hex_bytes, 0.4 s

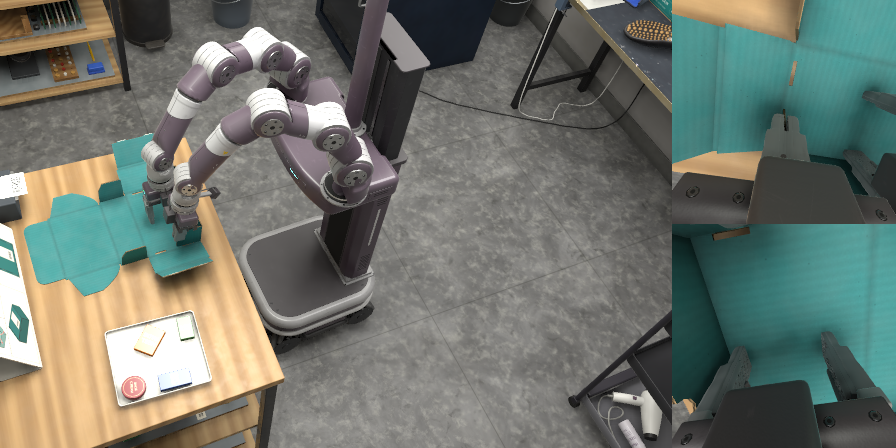R -267 1585 1126, 4 100 -8, -89 0 -46, 75. L -217 1538 1026, -14 99 -7, -44 0 90, 2. Base. Camera 2400, 11 81 58, 99 -13 0

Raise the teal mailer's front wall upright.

7FF80580380080080031087B7FA7587FE808809C39800800800
